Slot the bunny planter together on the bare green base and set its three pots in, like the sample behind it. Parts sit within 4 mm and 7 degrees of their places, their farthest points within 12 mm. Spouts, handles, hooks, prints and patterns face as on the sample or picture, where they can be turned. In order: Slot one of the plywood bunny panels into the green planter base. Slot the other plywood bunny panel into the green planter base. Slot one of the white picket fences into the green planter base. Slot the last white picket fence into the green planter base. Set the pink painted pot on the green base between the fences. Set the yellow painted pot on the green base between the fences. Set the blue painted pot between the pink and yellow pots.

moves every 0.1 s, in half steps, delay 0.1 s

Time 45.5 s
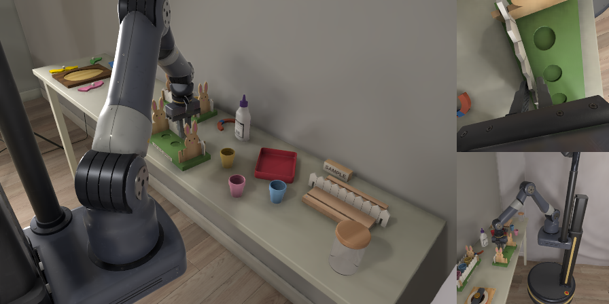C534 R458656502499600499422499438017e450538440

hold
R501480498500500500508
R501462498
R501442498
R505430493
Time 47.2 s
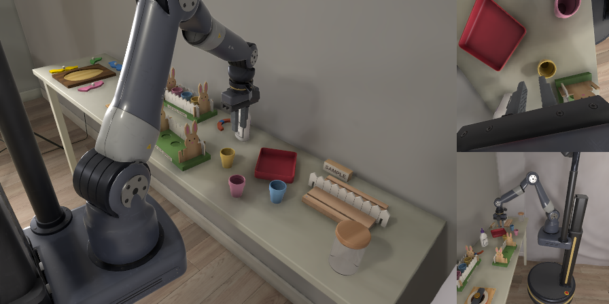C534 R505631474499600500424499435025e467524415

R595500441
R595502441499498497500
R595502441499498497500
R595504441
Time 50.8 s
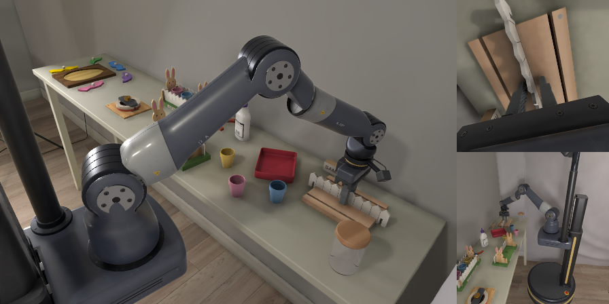C534 R580659425500600501428500430025e514553401

hold
hold
hold
hold
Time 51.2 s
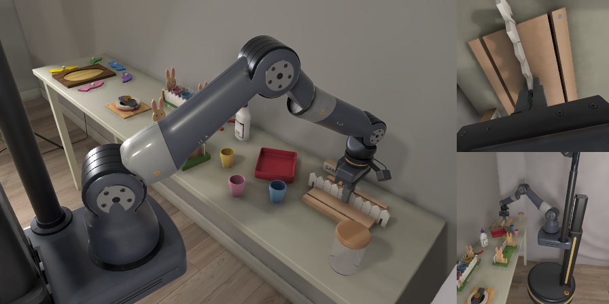C534 R580659426499600501428500430005e514553401

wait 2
R498482499
R498462499
R499442497
R494430500
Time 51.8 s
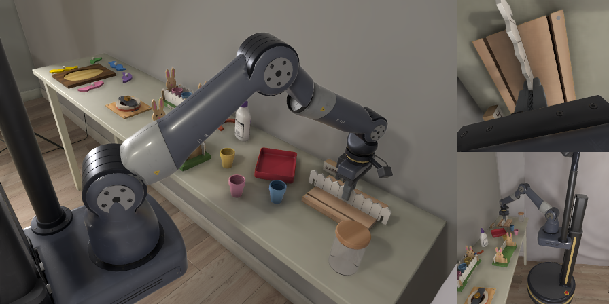C534 R580655426500600501428500430005e513551400

R475426510
R452434520
R429444531
R413452538499502502500
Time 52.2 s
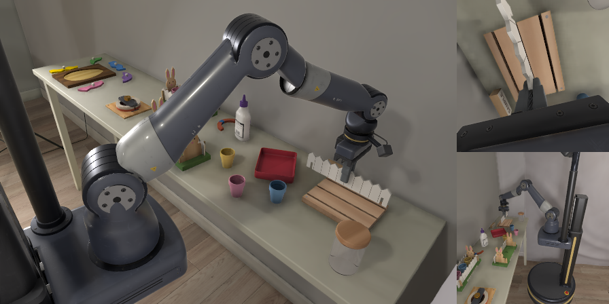C534 R575641428500600501428500430005e505541400

R405458543
R405464543500502500500
R405468543500502500500
R403470543
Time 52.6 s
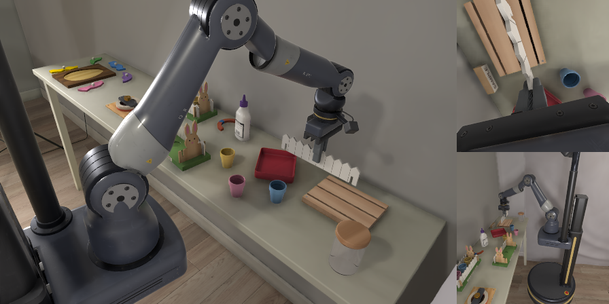C534 R555631437500600500427500431005e491529402

R402470545501502503500
R402472545501504503500
R402474545
R400474544500502500500
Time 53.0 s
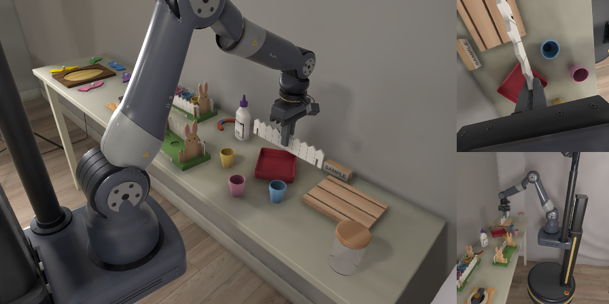C534 R534625447499600500426499433005e477522402

R402476545500502500500
R402478545
R402478545502502501500
R402478545
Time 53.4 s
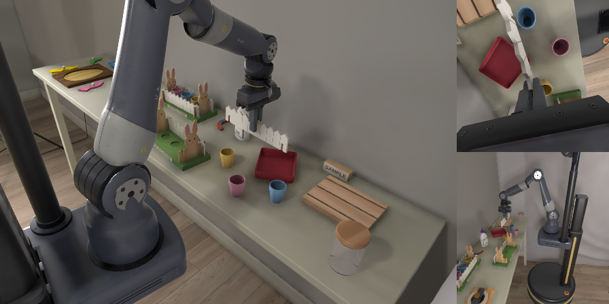C534 R513620457500600499425499434005e465517402

R403480543501502503500
R402482545499502502500
R401482546500502500500
R401484546502502501500
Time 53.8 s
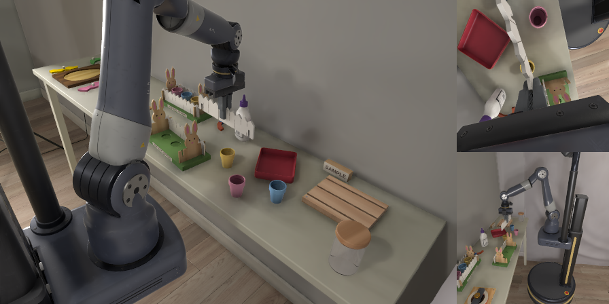C534 R494616466499600500424499435005e456515402

R401486546501504503500
R402488545
R402492545
R402496545502502501500
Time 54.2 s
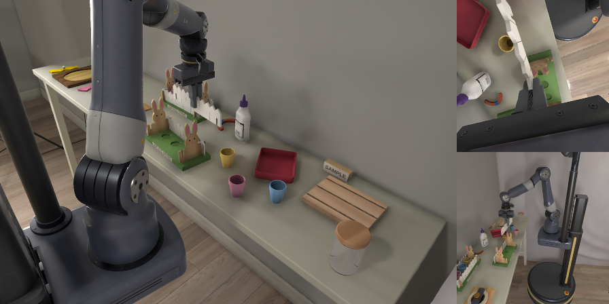C534 R472613476500600499423499437005e449515404

R404502545
R412514542501502503500
R438542528
R467570515
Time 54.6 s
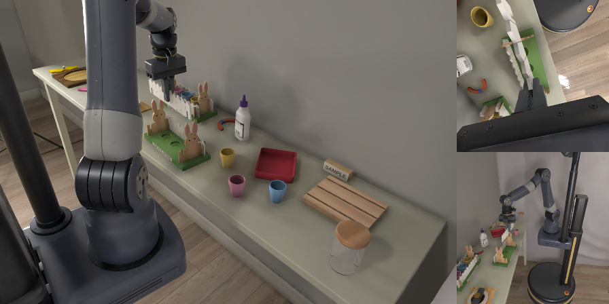C534 R448614487500600499422499438005e443517411

R487588506
R497590501500500500500
R501572498
R501546498
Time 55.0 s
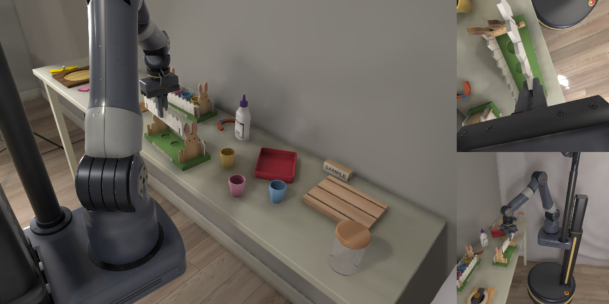C534 R443632490499600499422499438005e442523421

R501522498
hold
R501498496
hold
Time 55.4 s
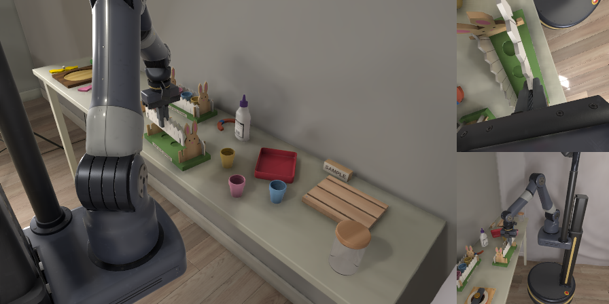C534 R443638490499600499422499438005e442525424

hold
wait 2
R501498496
hold
hold
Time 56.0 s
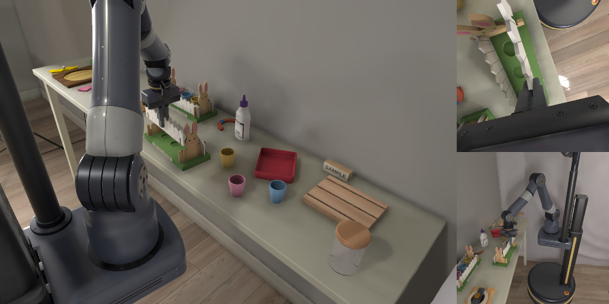C534 R444638489499600499422499438005e442525424

hold
R503508499
R502516501
R500520500
R501520498
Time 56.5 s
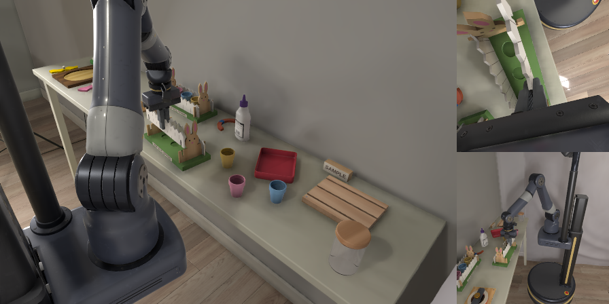C534 R444641489499600499421499438005e443525425

R501520498
R501520498
R501520498
R501522498
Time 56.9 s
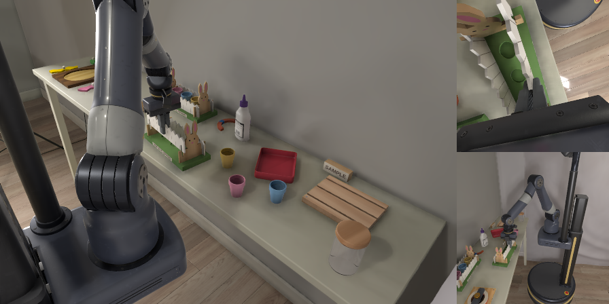C534 R444645489499600499421499438005e443527428

R501522498
R501522498
R501524498
R501524496
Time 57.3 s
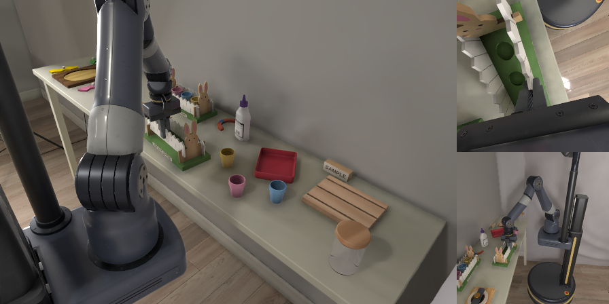C534 R444650490500600499421499438005e443529431

R501516496
hold
hold
hold
R501510498
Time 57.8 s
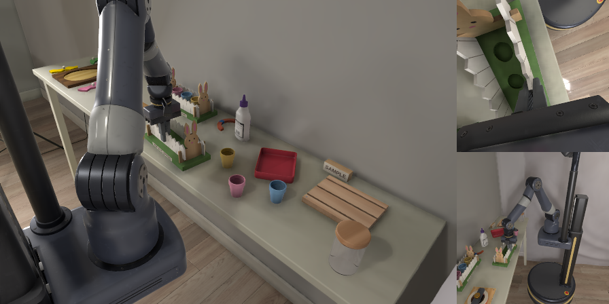C534 R444652489500600498422499438005e443531432

R501520498
R501524498
R501520498500500500500
R501514498
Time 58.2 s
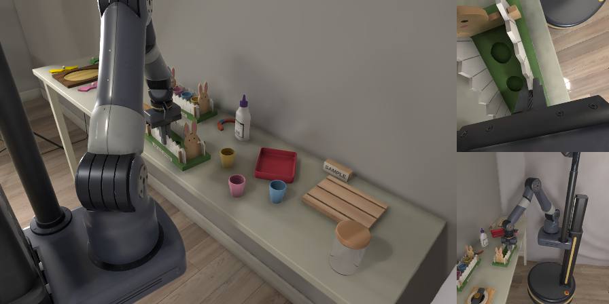C534 R444656489499600500422499438005e443532434

hold
hold
R501506498500500500512
R501500498
R501496498
